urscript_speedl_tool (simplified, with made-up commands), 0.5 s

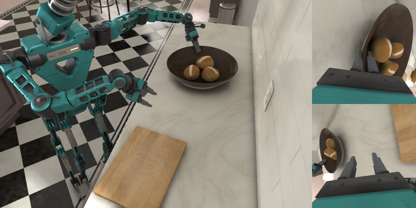R -26 725 828, 61 75 27, -36 56 -74, 48. L 266 796 1379, 37 79 -50, 5 -55 -83, 15. Camera 866, 0 67 74, 100 0 0

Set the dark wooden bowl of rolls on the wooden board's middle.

right: speedl(in_tool([0.000, 0.000, 0.000, 0.00, 0.00, 0.00]), a=5)
right: rq_move(124)
left: speedl(in_tool([-0.051, 0.061, 0.024, -0.05, -0.10, 0.13]), a=5)
left: rq_move(255)
